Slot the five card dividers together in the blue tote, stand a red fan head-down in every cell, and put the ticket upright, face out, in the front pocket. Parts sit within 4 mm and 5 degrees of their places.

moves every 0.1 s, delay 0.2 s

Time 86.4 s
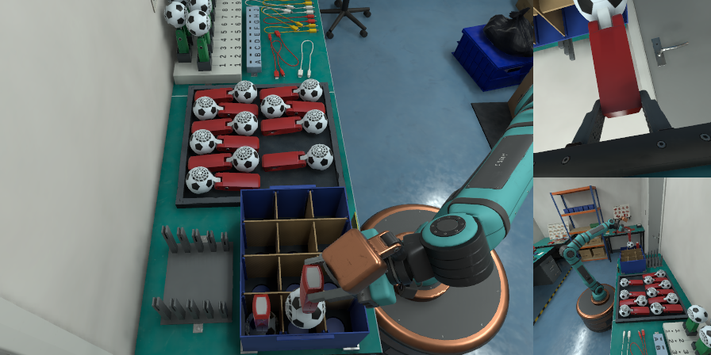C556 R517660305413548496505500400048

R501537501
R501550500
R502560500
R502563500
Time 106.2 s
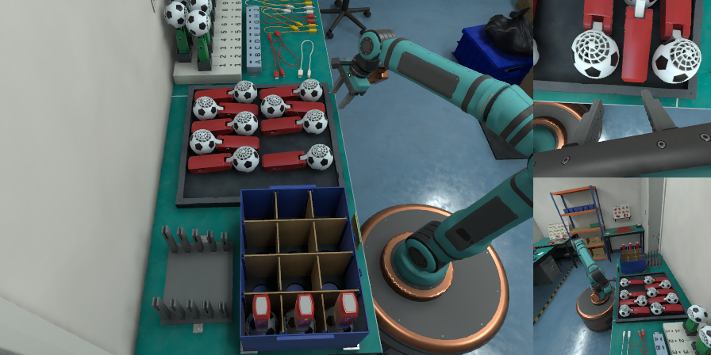C556 R555729482459591500478490597054

R499501508492510509500
R500499502
hold
hold
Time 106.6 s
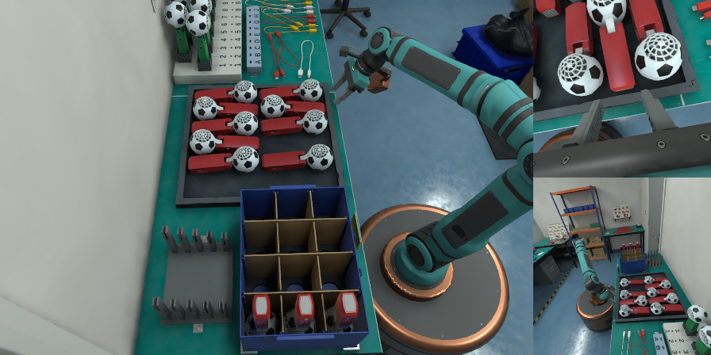C556 R554730486446584497496501600054

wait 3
R500499498
hold
hold
R501499498
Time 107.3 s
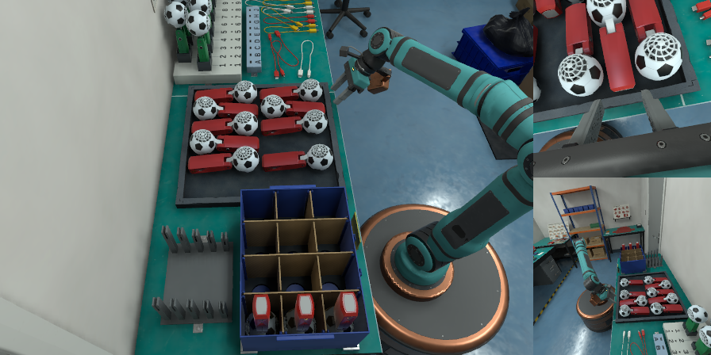C556 R554730486446584497495501600054

hold
hold
hold
R496508500
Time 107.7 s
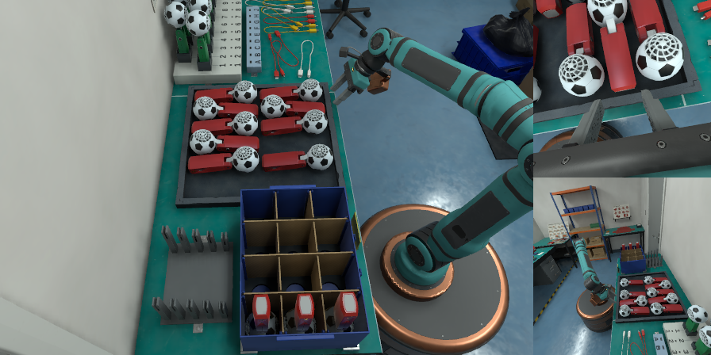C556 R554730486446584497495501600054

R490519500
R482534500
R478541499
R479538499
R483530499
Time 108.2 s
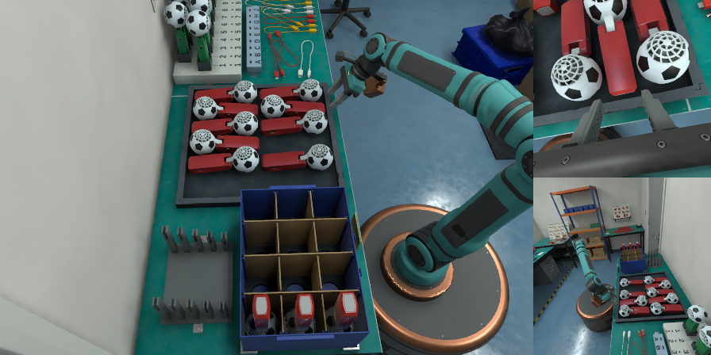C556 R550738486446584497495501600054

R491516499
hold
R500500499
hold
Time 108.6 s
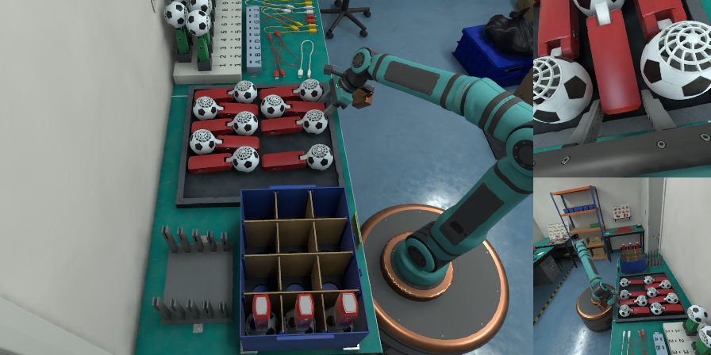C556 R544748486446584497495501600054

R500499499500500500460
R501499499500500500460
R501499499500500500460
R501499499500500500490
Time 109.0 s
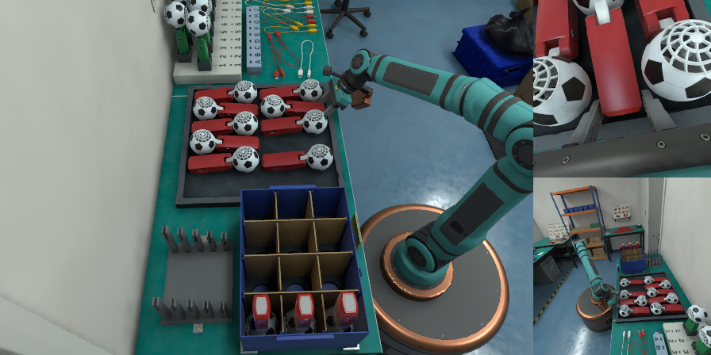C556 R544748486446584497495501600048

R501499499500500500490
R501499499500500500490
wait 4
R506478500502500509500
R512456500503500518500
R518432499506499522500
R519423496509497519500
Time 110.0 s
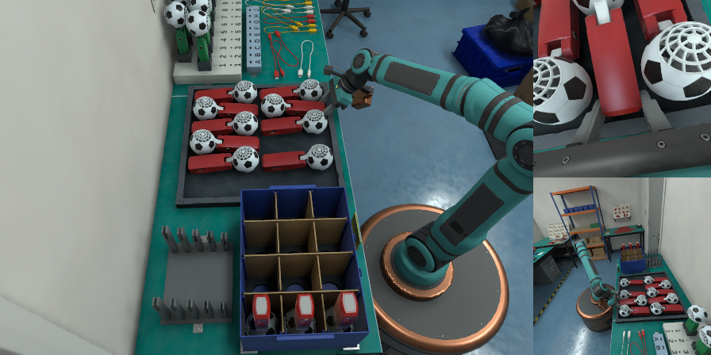C556 R546740486436577498495498600048

R514422487513494513500
R507426477515492509500
R499431464518489506500
R493436455520486504500
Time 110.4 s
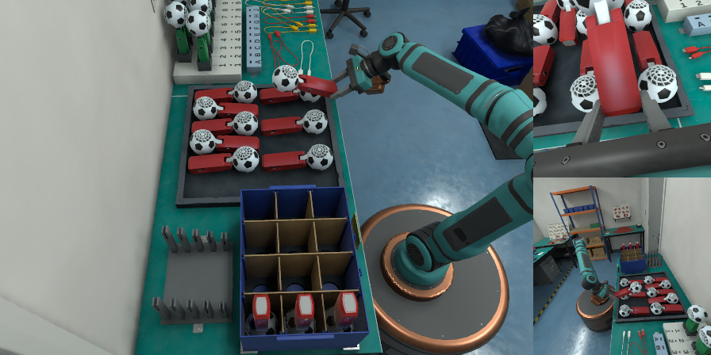C556 R550716482426567503490484598048

R488441447523484502500
R484445442524483500500
R481451438526481499500
R479455435527480498500
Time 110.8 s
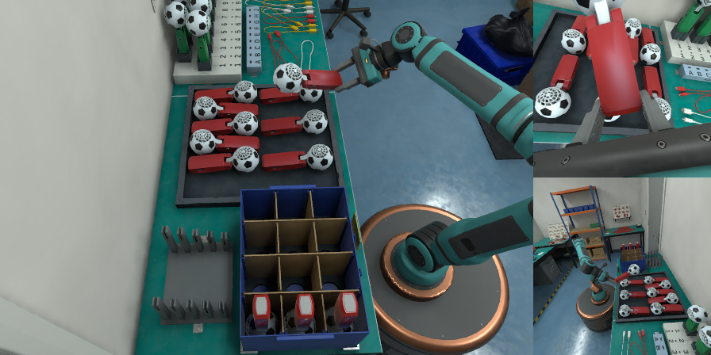C556 R547695465423564507474459587048

R478462437527480498500
R479467441526481498500
R479473445525481498500
R480476447524481499500
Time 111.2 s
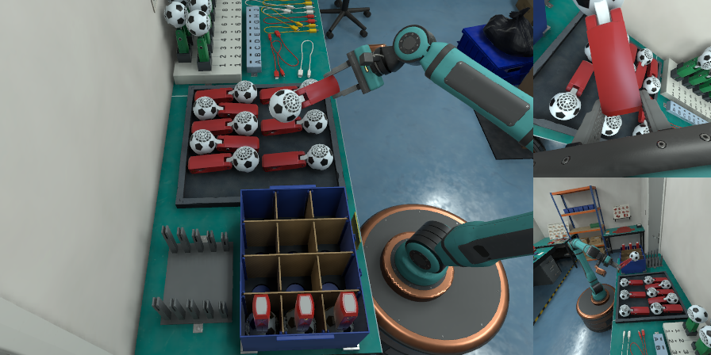C556 R539681443424564510454435560048

R480478448524482499500
R480481449523482499500
R479482450523482499500
R479484450523482499500
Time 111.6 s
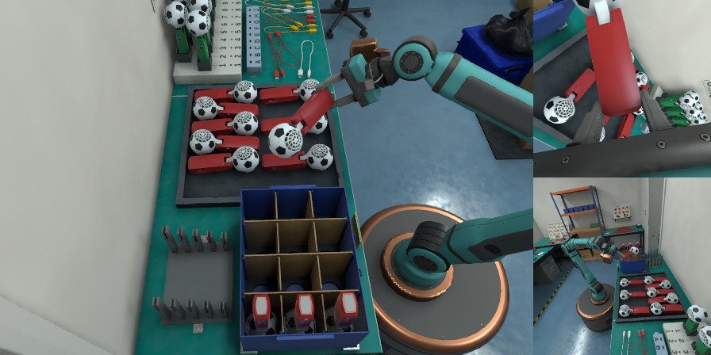C556 R531673422423562513441422522048

R479484450524482499500
R479486449524482499500
R478486448524482500500
R477487447524481500500
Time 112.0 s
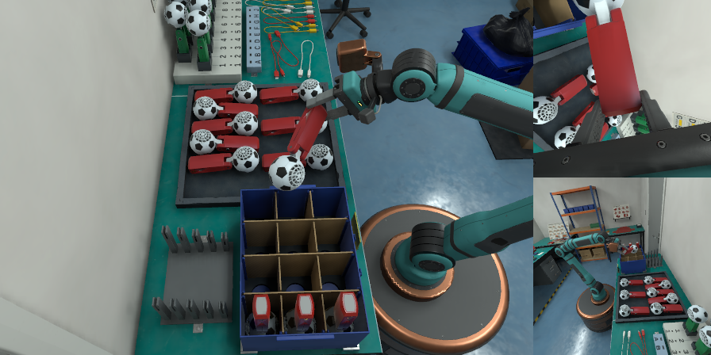C556 R525668407421560515439422489048

R477488445524481500500
R476489443525480500500
R474489438527479501500
R472488433529477502500
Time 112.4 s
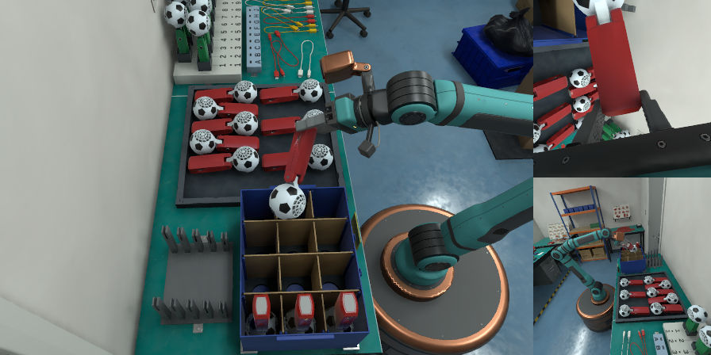C556 R517663388418555515445431453048

R470489427531475502500
R470491424531474502500
R470493422531474502500
R470494424529475503500
